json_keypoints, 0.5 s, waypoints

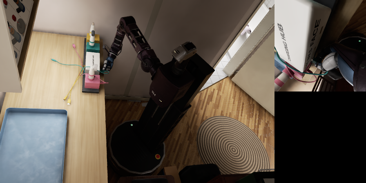R 175 -444 43, 82 57 3, 8 -7 -99, 6, tips 12 29 104, 20 47 105, 8 46 105, -9 36 47, -18 35 43. Base. Camera 947 383 1290, -54 -34 -77, -74 62 24
{"arm": {"points": [76.2, -511.9, 39.2, 173.8, -442.7, 55.3, 175.9, -444.4, 29.8], "thumb": [12.4, 28.5, 104.0], "index": [20.3, 47.3, 104.9], "middle": [7.9, 46.4, 104.6], "ring": [-8.7, 36.1, 47.3], "little": [-18.3, 34.9, 43.2]}, "base": [0.0, 0.0, 0.000]}

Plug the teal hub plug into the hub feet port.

{"arm": {"points": [81.7, -513.5, 39.6, 180.0, -445.3, 52.5, 181.4, -446.5, 32.6], "thumb": [16.4, 52.5, 93.0], "index": [18.3, 37.3, 100.9], "middle": [3.9, 32.4, 96.6], "ring": [-9.0, 35.5, 46.8], "little": [-18.0, 34.9, 43.2]}, "base": [0.0, -0.3, 0.000]}
